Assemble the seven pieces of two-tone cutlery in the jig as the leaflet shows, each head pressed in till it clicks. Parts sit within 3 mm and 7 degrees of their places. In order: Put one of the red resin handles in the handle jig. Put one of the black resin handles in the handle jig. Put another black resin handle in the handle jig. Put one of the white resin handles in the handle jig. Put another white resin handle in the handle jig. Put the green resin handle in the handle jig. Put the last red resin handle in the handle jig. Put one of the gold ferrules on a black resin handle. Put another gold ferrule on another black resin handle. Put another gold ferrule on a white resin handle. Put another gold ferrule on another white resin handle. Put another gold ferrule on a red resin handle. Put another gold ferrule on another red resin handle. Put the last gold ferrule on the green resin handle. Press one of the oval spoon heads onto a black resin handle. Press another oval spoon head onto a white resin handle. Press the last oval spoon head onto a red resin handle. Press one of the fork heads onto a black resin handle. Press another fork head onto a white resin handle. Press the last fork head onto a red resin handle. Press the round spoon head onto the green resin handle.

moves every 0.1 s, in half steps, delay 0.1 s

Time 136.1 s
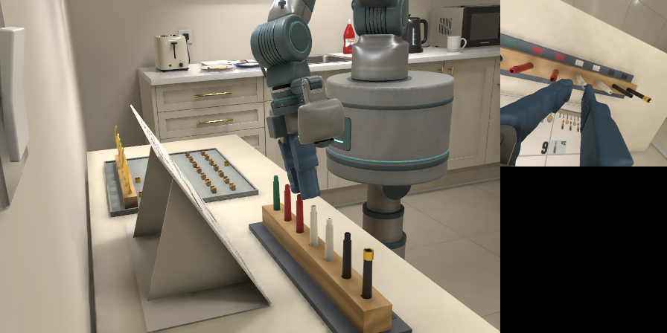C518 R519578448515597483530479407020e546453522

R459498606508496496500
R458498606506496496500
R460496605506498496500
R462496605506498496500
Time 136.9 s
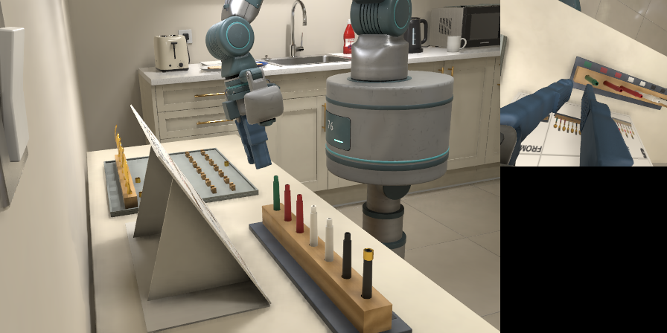C518 R501578493521597490532483407020e532442542

R452502600499502497500
R448504598
R442508594497504501500
R438512590497504503500
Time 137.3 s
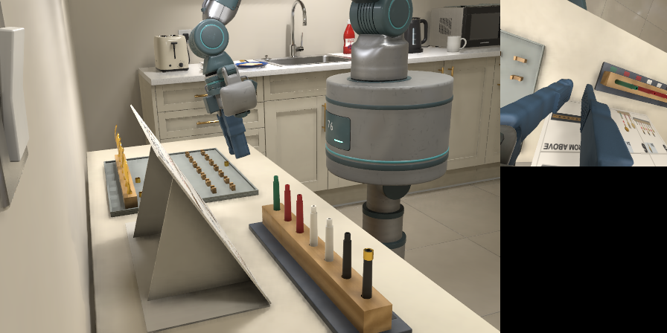C518 R490579515523597488530481407020e524441554

R431514586497504503500
R426518578496504505500
R421522572496504507500
R417526567497502509500
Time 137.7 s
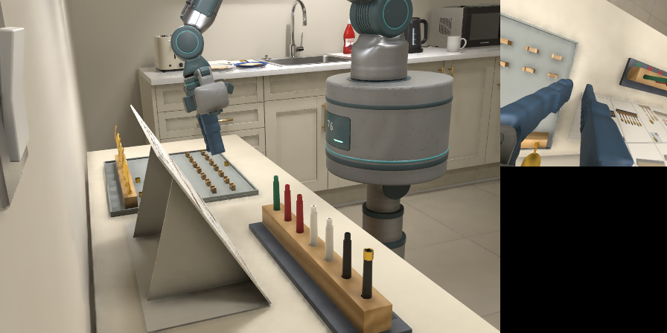C518 R475582533521596484528478406020e515444566

R413528560496502511500
R409532553496502511500
R409534549496502511500
R410534547498502514500
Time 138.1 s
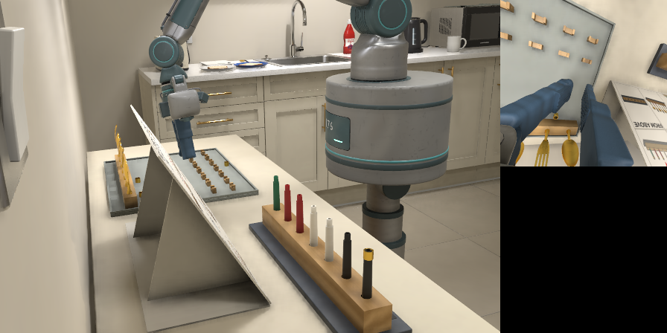C518 R456589547514597480528477407020e505453575

R420530542498502512500
R432528536
R448526528501500504500
R463522520
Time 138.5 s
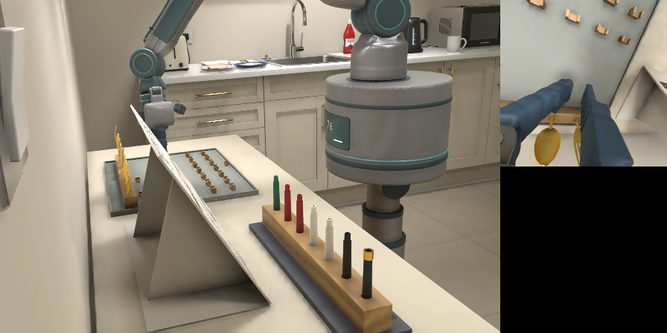C518 R438596556508597478528477407020e497464581

R476516511
R488512507
R498506501
hold
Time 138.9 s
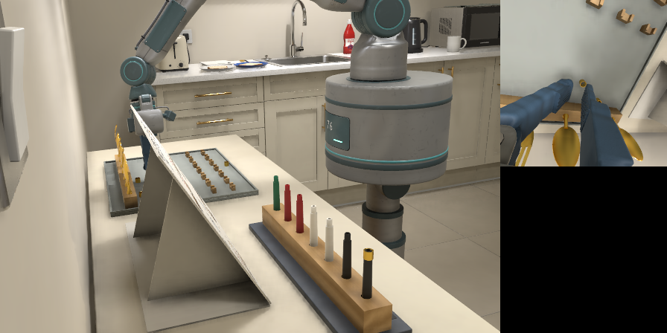C518 R431601560507597478528477407020e494471583

hold
hold
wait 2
R502498499
R503498497
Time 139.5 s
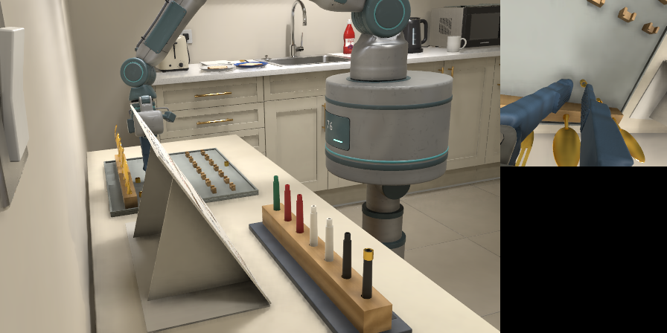C518 R431601560507597479528478407020e494471583

hold
hold
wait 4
R506508494
R508520486
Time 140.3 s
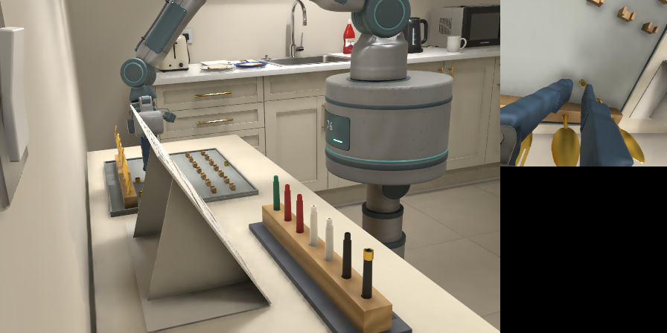C518 R431601559507597479528478407020e494471583

R512532483
R511536485
R509530492
R503518497
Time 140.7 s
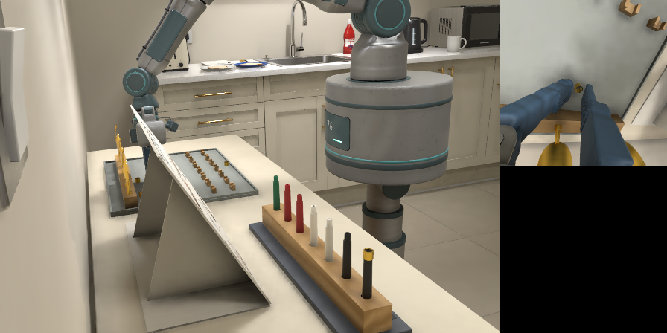C518 R433608556507597479528478407020e493475580

R502508501
hold
hold
R502498501500500500481
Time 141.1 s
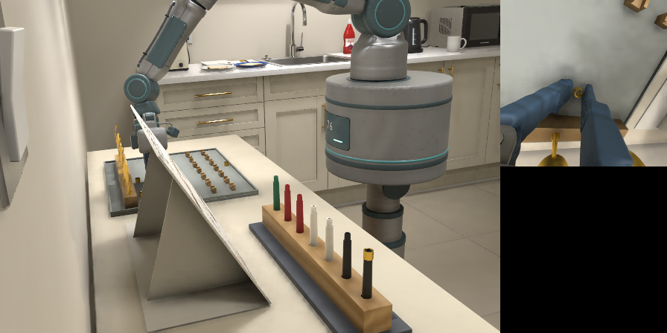C518 R433611556507597478529477407020e492477580

hold
hold
hold
hold
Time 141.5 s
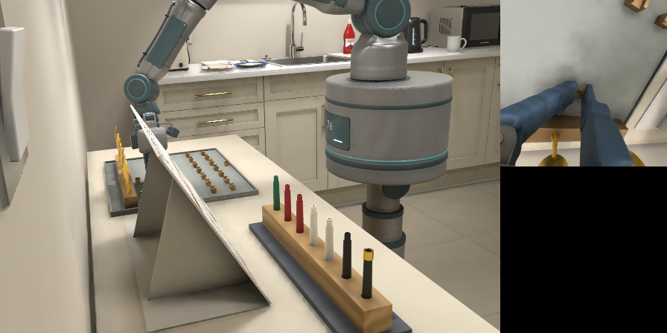C518 R433611556507597478529477407012e492477580

hold
R502492501
R502482501
R502472499
R502468499
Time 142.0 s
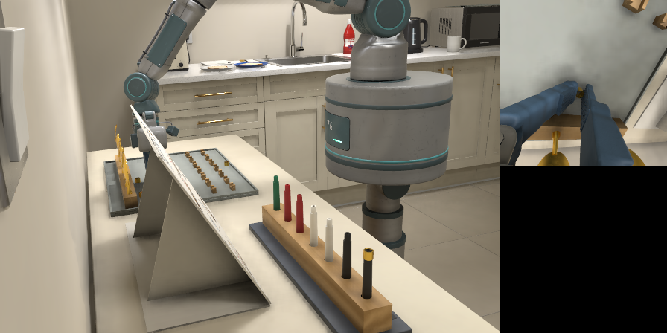C518 R433609556507597478528477407012e493476580

R502476499
R502486501
hold
hold
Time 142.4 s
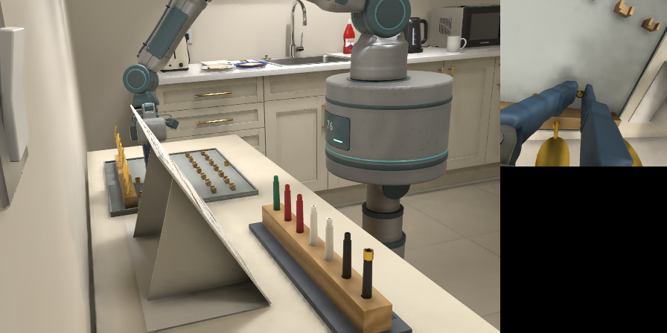C518 R433605556507597479528478407012e494472580

hold
R506482495
R509460492499502502500
R512432489
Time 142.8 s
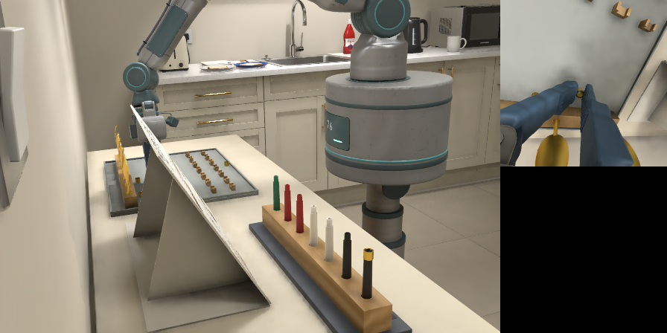C518 R434603555506597478528477407012e494471580

R517414486499504504500
R520414481499506504500
R525424476
R534438468501502498500
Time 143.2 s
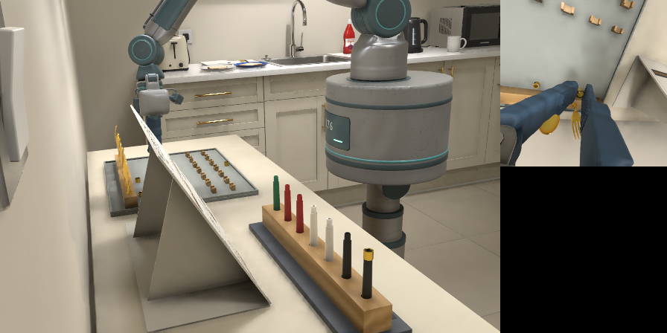C518 R437585552503597477526478406012e501457580

R544448460
R557460449501500496500
R565472438501500494500
R573484432502500492500
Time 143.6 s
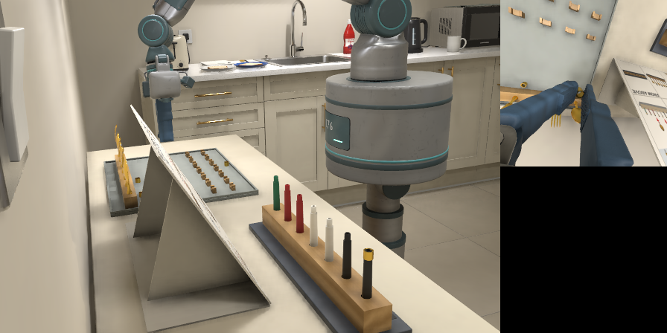C518 R448576542504598478525478406012e510446575

R578490427502498492500
R581494426502498492500
R581496426502500492500
R581498426502500492500
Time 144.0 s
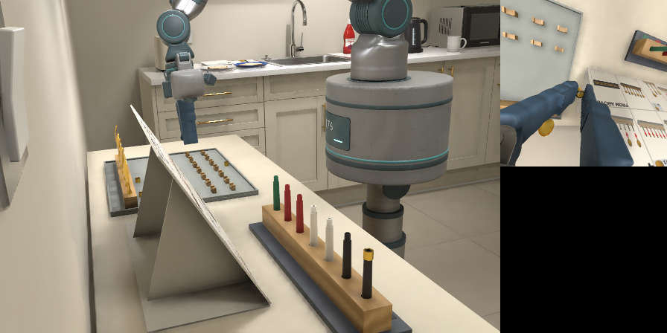C518 R467574524510598481524479405012e519441563

R579498426502498492500
R577496425502498494500
R574496422502498494500
R571498422
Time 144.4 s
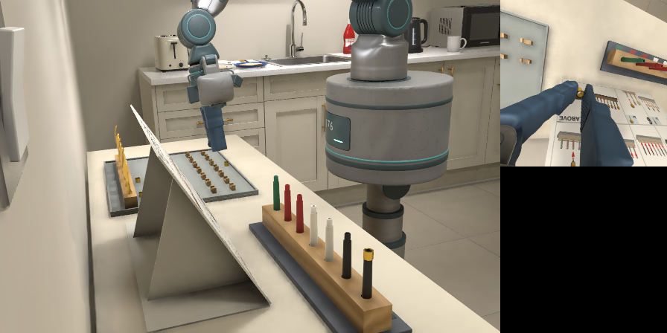C518 R481574509514598483524480405012e524440556

R567498419
R566498416
R565496414498498499500
R559496412
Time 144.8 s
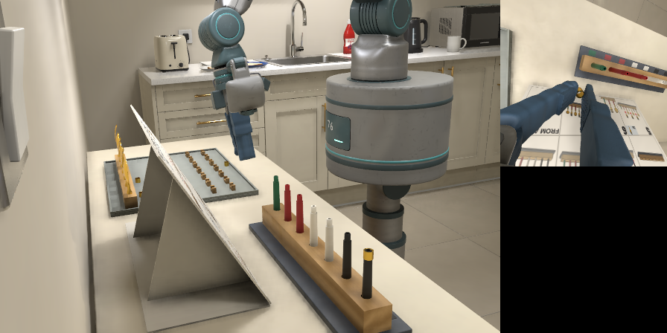C518 R496574490515598484524480405012e532440545

R556496410496498501500
R553498407
R550498406493500502500
R547496403491500504500
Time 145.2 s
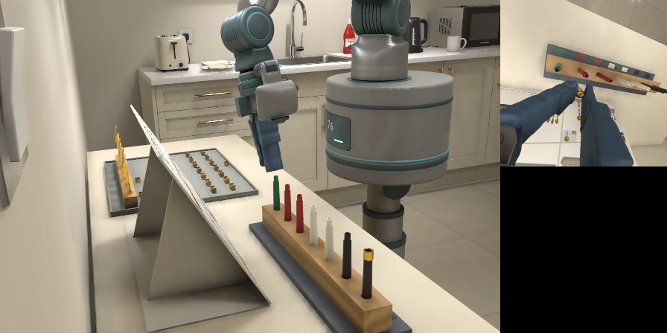C518 R508574469515597483526479406012e539443535

R545496403491500504500
R543496402491498504500
R542496400489498503500
R542496402487498502500
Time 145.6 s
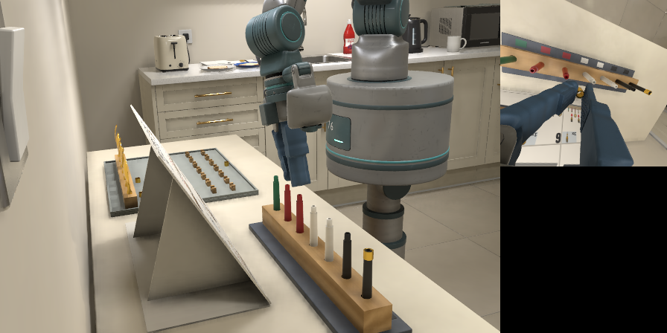C518 R518574447512597477527475407012e546448525

R540496403487498502500
R535496413489498503500
R532498426491498501500
R524500445
